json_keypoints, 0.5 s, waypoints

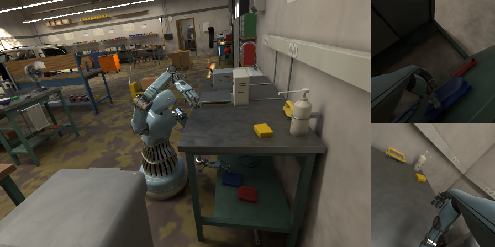R 527 95 1009, 0 0 -100, 100 0 0, 108, tips 16 23 126, 25 155 127, 7 155 127, -11 156 122, -28 156 103. L 543 347 292, 42 28 -87, -72 -47 -50, 48, tips 16 -57 127, 25 -121 127, 6 -122 127, -11 -122 122, -28 -125 106. Camera 1452 -525 1417, -77 46 -44, 56 82 -12
{"right": {"points": [526.8, 94.7, 1128.8, 462.8, 94.8, 1008.8, 590.8, 94.8, 1008.8], "thumb": [16.1, 22.8, 126.3], "index": [24.9, 155.3, 127.3], "middle": [6.5, 155.1, 127.3], "ring": [-11.4, 155.8, 122.5], "little": [-28.0, 155.9, 103.0]}, "left": {"points": [493.2, 314.1, 396.1, 519.0, 331.2, 275.3, 567.9, 363.2, 309.2], "thumb": [16.3, -57.4, 127.5], "index": [24.8, -121.4, 127.2], "middle": [6.4, -121.6, 127.1], "ring": [-11.3, -122.5, 122.2], "little": [-27.6, -124.9, 106.4]}}

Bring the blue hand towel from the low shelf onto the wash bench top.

{"right": {"points": [527.0, 94.5, 1128.6, 462.9, 94.5, 1008.7, 590.9, 94.5, 1008.6]}, "left": {"points": [581.9, 329.3, 409.8, 566.0, 319.4, 286.5, 622.6, 355.9, 294.9], "thumb": [16.3, -56.3, 127.3], "index": [24.8, -121.4, 127.3], "middle": [6.4, -121.3, 127.1], "ring": [-11.2, -122.7, 122.3], "little": [-27.5, -124.6, 106.3]}}
